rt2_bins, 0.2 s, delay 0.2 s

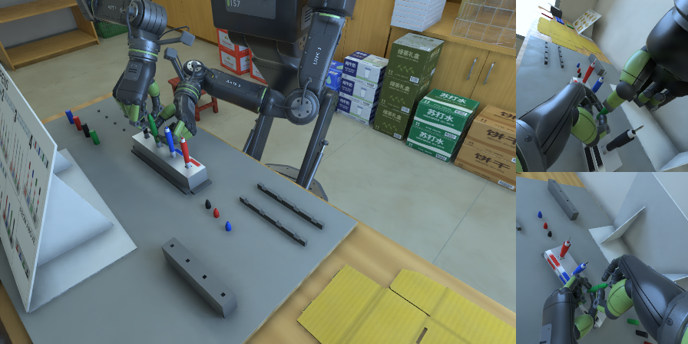R 508 -4 940, -5 0 -100, 98 21 -5, 7, tips 17 31 106, 18 63 108, 7 43 72, -10 40 63, -22 40 57. L 510 -3 897, 88 -27 -39, -30 -96 0, 1, tips 18 -35 106, 18 -56 108, 6 -46 62, -10 -43 56, -22 -42 50. Base. Camera 917 565 1361, -62 -42 -66, -54 84 -3

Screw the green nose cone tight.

0 128 129 129 131 127 193 237 128 128 129 128 128 128 128 128 128 128 128 128 128 128 129 128 128 128 128 128 128 255 128 128 128 128 128 128 128 128 128 128 128 128 128 128 128 128 128 128
